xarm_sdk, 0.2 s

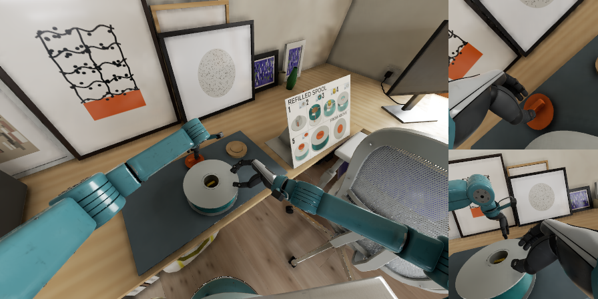R 444 -89 110, 17 82 -55, 98 -6 20, 34, tips 15 23 124, 21 71 126, 4 71 125. L 610 61 70, 0 0 -100, -90 -44 0, 34, tips 15 -22 124, 21 -72 125, 4 -72 126. Base. Camera 146 -10 583, 67 -9 -74, -13 -99 0
right.set_servo_cartesian([443.9, -88.7, 110.4, 160.1, -54.3, 102.6])
right.set_gripper_position(297)
right.move_thumb(15.0, 22.7, 124.1)
right.move_index(21.0, 71.1, 125.7)
right.move_middle(4.4, 71.3, 125.3)
left.set_servo_cartesian([610.2, 60.7, 69.8, 179.8, 0.0, -63.9])
left.set_gripper_position(303)
left.move_thumb(15.3, -22.4, 124.1)
left.move_index(21.4, -71.5, 125.1)
left.move_middle(3.7, -71.7, 125.6)
base.move(0.0, 0.0, 0.0)

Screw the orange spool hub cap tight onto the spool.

right.set_servo_cartesian([444.3, -88.7, 109.8, 159.3, -54.4, 103.9])
right.move_thumb(15.0, 22.5, 124.1)
right.move_index(21.0, 71.0, 125.7)
right.move_middle(4.4, 71.4, 125.4)
left.set_servo_cartesian([610.3, 60.8, 67.9, 180.0, -0.1, -63.9])
left.set_gripper_position(304)
left.move_thumb(15.2, -22.3, 124.9)
left.move_index(21.5, -71.2, 125.4)
base.move(-0.1, -0.2, 0.0)
